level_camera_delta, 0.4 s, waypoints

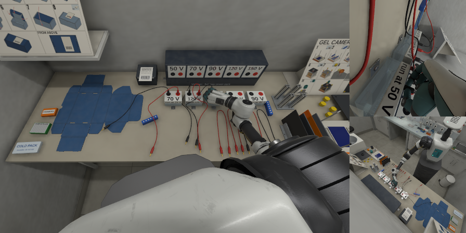R 196 647 532, -12 33 94, -99 -2 -12, 0, tips 17 35 106, 19 55 109, 7 45 63, -10 44 55, -22 42 50. Base. Head -20 60. Camera 714, 0 87 49, 100 0 0

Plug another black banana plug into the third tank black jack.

R500512499499500500500t505528478i508471473m500500500r500500500l500501499 B500500500
